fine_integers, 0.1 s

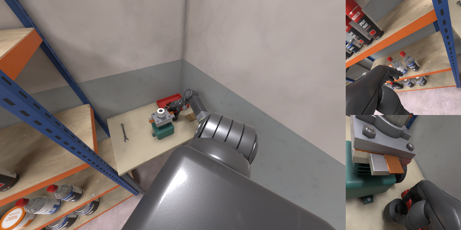R 339 -588 70, 0 0 -100, 96 27 0, 10, tips 15 30 124, 15 66 125, 7 44 64, -10 41 57, -22 41 52. L 329 198 143, 0 0 -100, -100 8 0, 96, tips 15 12 123, 21 -106 124, 4 -106 125, -13 -107 122, -28 -104 102. Base. Head -58 47. Camera 31 -70 717, 36 -57 -74, -85 -53 0
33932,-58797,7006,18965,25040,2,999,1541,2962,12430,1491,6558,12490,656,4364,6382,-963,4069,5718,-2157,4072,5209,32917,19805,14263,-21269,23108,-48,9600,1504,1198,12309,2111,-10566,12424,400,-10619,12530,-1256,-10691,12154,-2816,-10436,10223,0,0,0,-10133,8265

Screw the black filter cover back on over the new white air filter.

33947,-58834,7211,18962,25046,13,0,1732,4854,11852,1822,4716,11921,655,4463,6271,-971,4084,5698,-2150,4158,5056,32912,19784,14270,-21272,23109,-43,9600,1502,1195,12310,2112,-10563,12424,400,-10617,12531,-1257,-10692,12153,-2817,-10435,10223,2,-10,-3,-10117,8264
